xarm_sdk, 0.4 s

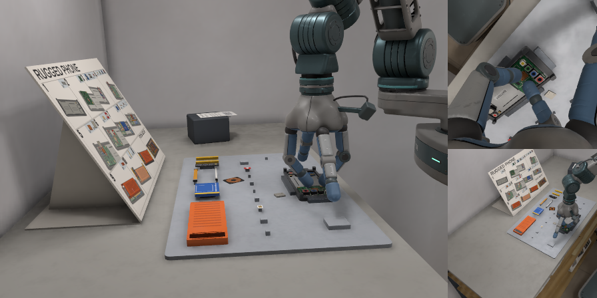R 423 172 35, -1 0 -100, 99 11 -1, 9, tips 0 -14 157, 121 0 141, 0 13 157, -119 0 143. Camera 524 933 286, 9 -97 -24, -100 -8 -4
arm.set_servo_cartesian([422.5, 171.8, 35.3, -179.7, 0.1, 96.1])
arm.set_gripper_position(47)
arm.move_thumb(0.0, -14.4, 157.0)
arm.move_index(120.6, 0.0, 141.3)
arm.move_middle(0.0, 13.4, 157.1)
arm.move_ring(-118.9, 0.0, 142.8)

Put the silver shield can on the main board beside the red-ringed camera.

arm.set_servo_cartesian([427.8, 172.9, 51.2, -179.7, 0.1, 89.8])
arm.set_gripper_position(54)
arm.move_thumb(0.0, -15.0, 157.1)
arm.move_index(124.4, 0.0, 137.7)
arm.move_middle(0.0, 14.5, 157.4)
arm.move_ring(-123.9, 0.0, 137.8)
